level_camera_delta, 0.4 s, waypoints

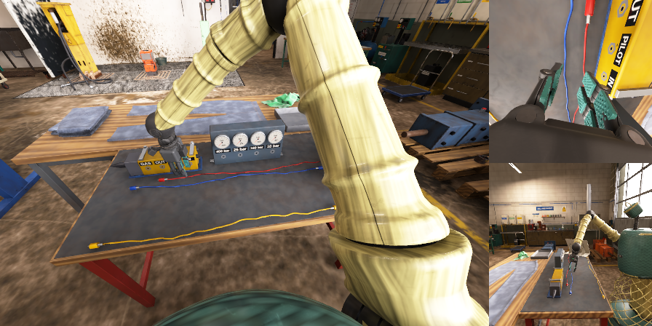R -264 507 556, 3 98 18, 8 -18 98, 39. Base. Head -20 41. Camera 616, 0 65 76, 100 0 0

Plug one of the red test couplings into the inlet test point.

R413545530495474501500
